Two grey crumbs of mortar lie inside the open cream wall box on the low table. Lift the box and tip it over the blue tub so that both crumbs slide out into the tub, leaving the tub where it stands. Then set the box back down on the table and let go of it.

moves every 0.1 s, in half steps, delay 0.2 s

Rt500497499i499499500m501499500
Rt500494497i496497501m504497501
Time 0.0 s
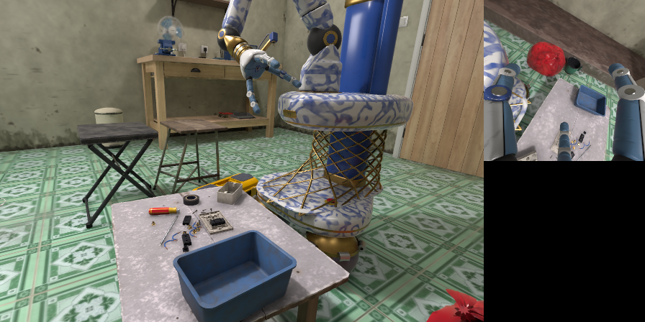C518 R523506438554556437420511441142t500418647i571541647m429541647e522398489

Ri482490505m518490505
Ri482490505m518490505
Ri482490504m518490504
Ri482490502m518490502
Ri482490501m518490501
Ri482490499m518490499
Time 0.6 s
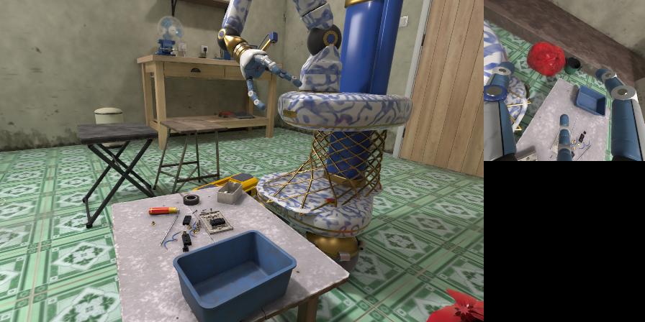C518 R523506438555556437420511441120t500412644i551529652m449529652e522398489

Ri482490498m518490498
Ri483490497m517490497
Rt500499500i484490496m516490496
Rt500497500i485491496m515491496
Rt500497499
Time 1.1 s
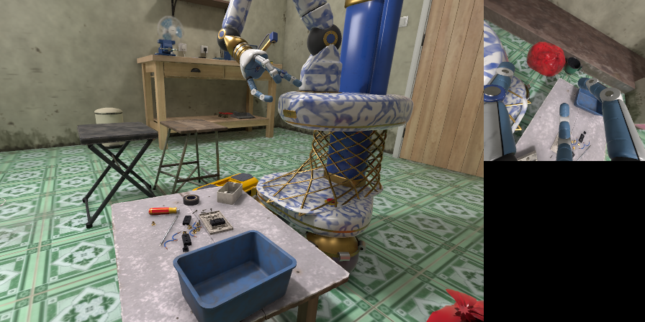C518 R523506438555556437420511441080t500412644i524514650m476514650e522398489

Rt500497499
R495506508502504500500t500499499
R488518517504510502500
R480532526504516504500
R473542536508522505500
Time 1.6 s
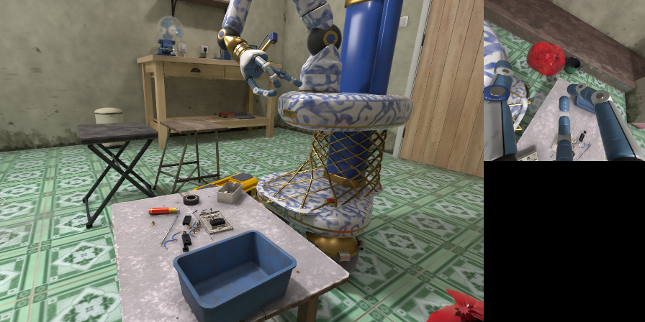C518 R522507439553556436419511443063t500408643i512507647m488507647e522399490

R466552545510528505500t500499500
R463562549509530507500
R463568551511532507500
R463570553511532507500
R461572553511532507500
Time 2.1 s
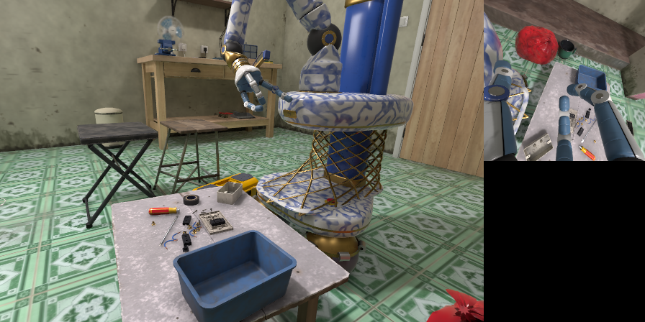C518 R512522450534563430407510465064t500407642i512507647m488507647e513405497

R461572549511530507500
R464574547511530507500
R464576547511530507500
R464578547511530507500
R466578547511530507500
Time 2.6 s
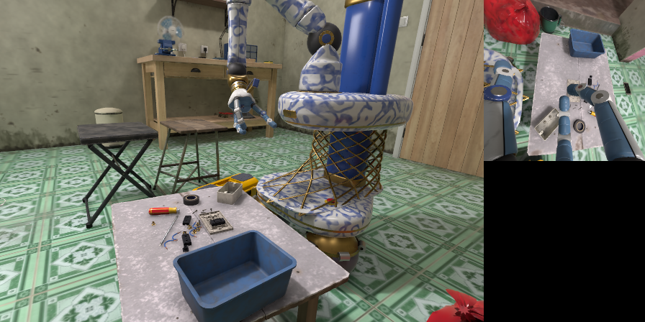C518 R501543464509571430400507494063t500407643i512507647m488507647e502419509

R466578545511530507500
R466578543509528507500
R468572539509526507500
R473562534510524505500
R478550526508518505500
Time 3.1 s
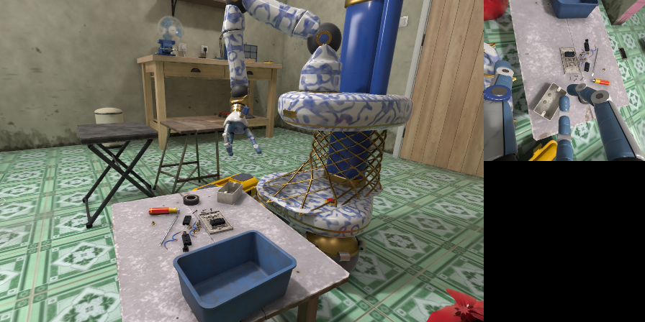C518 R489568478484577438403500524063t500407643i512507647m488507647e494438520

R482538518506512505500
R491522511504508502500
R493512505502506502500
R496506502
hold
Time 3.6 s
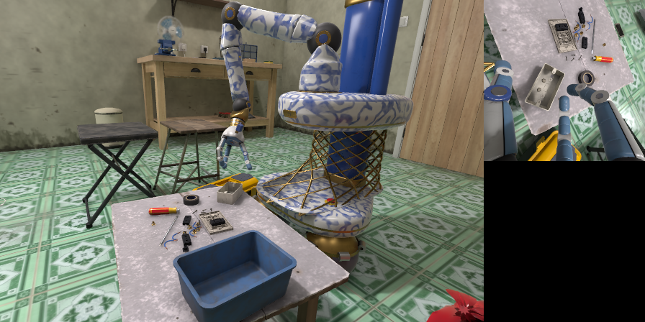C518 R485577483476579443406496534063t500407643i512507647m488507647e492447522

hold
R500500500
R494512501t500499499
R486526501
R488544501500502500500
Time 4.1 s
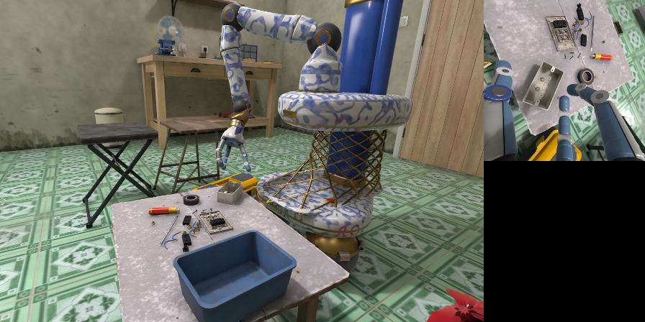C518 R485579483475578443406496535064t500407642i512507647m488507647e492449522

R494556499502504498500
R498562500
R500560500
R500550502
R500540502
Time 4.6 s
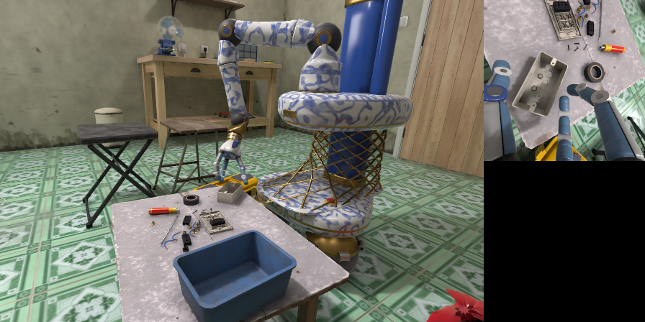C518 R483594483475579444407496536064t500407642i512507647m488507647e489463521

R500526500
R500516500
hold
hold
hold
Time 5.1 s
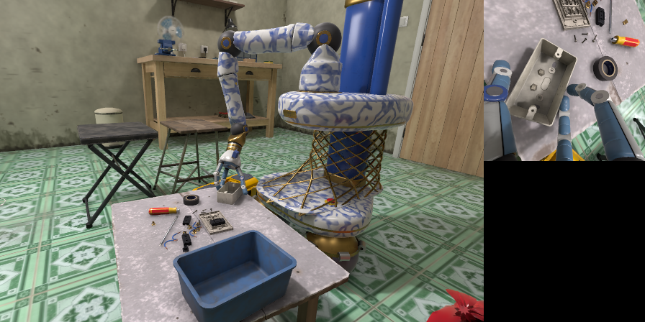C518 R483601483475579444407496536064t500407642i512507647m488507647e489470521

Rt500506503
Rt500514507
Rt500514507
Rt500511504
hold
hold
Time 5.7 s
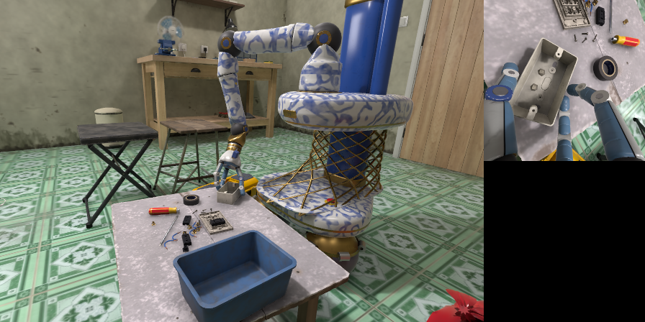C518 R483601483475579444407496537055t500420648i512507647m488507647e489470521

Rt500504500m500500499
Rt500505501m499500499
Rt500507501m499499499
Rt500510502
Rt500512502
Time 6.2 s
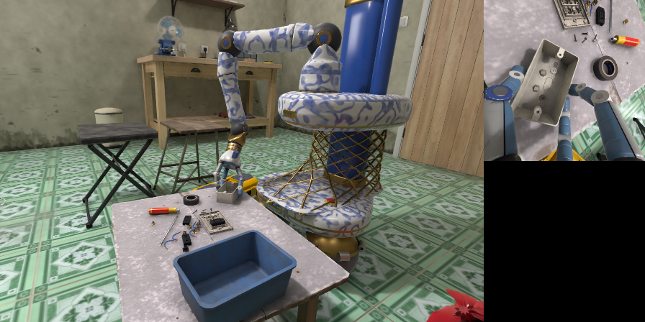C518 R483601483475579444407496537051t500427649i512507647m488508646e489470521

Rt500513502i501499499m501497500
R500498500t500514502m501495500
R500486498t500514501i502496498m502492499
R500472496t500514501i501493498m502490499
R501458488e502460502
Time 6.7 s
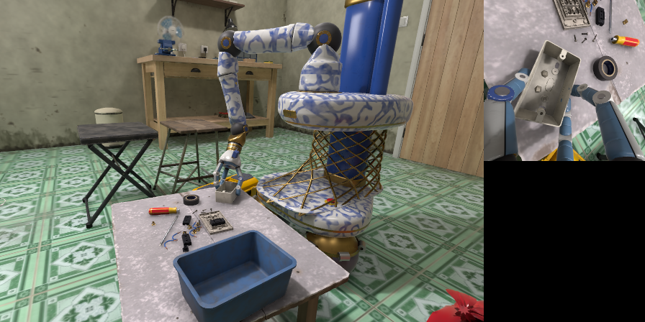C518 R483599483475579444407496537048t500435650i512510647m488510648e489469521

R504448476e501448494
R506442456t500507500i498496500
R508442438498498500500t500508500i498494500
R509450424498496500500t500510500i499493500
R510456409500492500500t500515501i498491499m501492498
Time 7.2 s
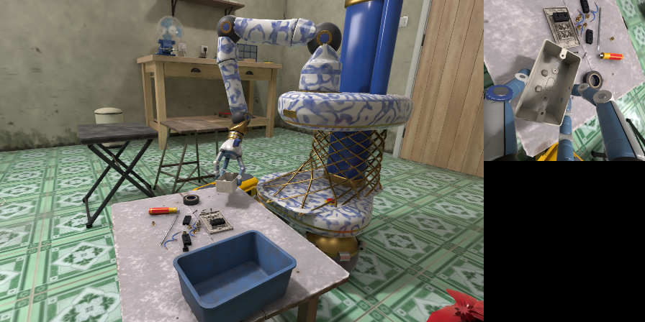C518 R484585474475579444407496536048t500434649i512509647m488509648e488455515

R511466403500490500500t500517501i498490497m501493498e496470431
R511472401498490500500t500518501m501494498e498478434
R513478401496490498500e500484432
R513484399496492496500e502490436
R515490399493500489500e501502446
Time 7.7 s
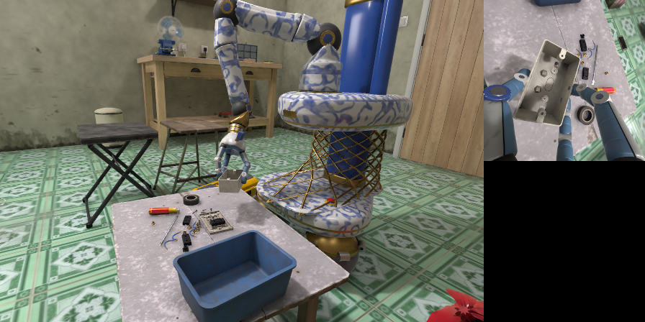C518 R487576447480579441404497529047t500435649i512509648m488510648e487447495

R517494399489506485500e500514454
R521498398486510483500e497524466
R525498400484514478500e496534474
R525500400482518476500e494540481
R523502404482518474500e493544487
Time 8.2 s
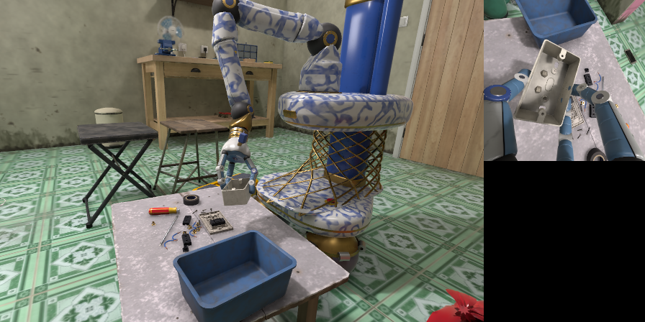C518 R494575415488574434408517535047t500436649i512509648m488510648e487451483

R523502402482516472500e495550486
R525500402482516472500e497552484
R523500404482514472500e499560486
R521500407484514472500
R520498417486512475500
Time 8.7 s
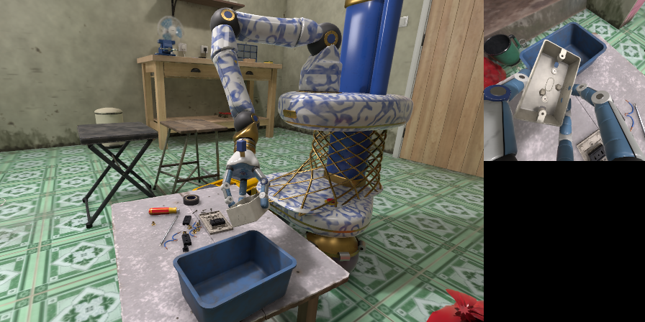C518 R501575390495566425421544543047t500436649i512509648m488510648e487465477

R516498433488508477500e502556500
R511500449490506483500e501550508
R505500466493506487500e502532504
R504498482e502520500
R500498496
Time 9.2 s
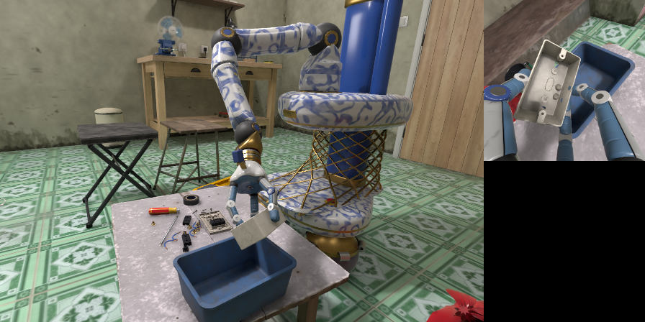C518 R506575372501559419436563544047t500436649i512509648m488510648e488477475

hold
hold
hold
Re504480474
R500502502e511462449
Re516452439
